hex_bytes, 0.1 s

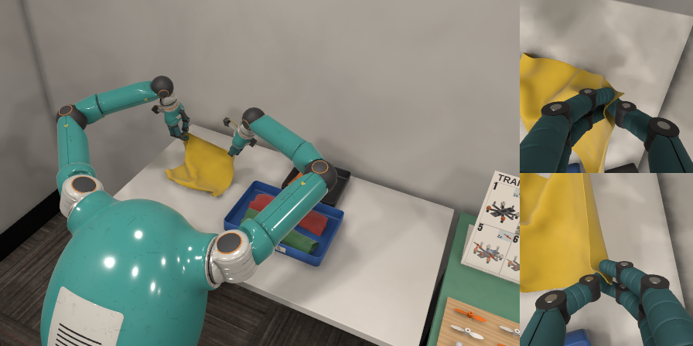R -36 1039 1378, -25 86 45, 52 -28 81, 0, tips 0 -3 144, 12 1 147, -12 -1 146. L -221 1036 1456, 22 95 24, 37 -31 88, 0, tips 0 7 146, 12 0 145, -12 -5 148. Base. Camera 1163, 3 64 77, 100 -5 0

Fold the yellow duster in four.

7F181A82C800800800FFF8008008008008008008008008007FF81282E800800800FF5800800800800800800800800800800800800
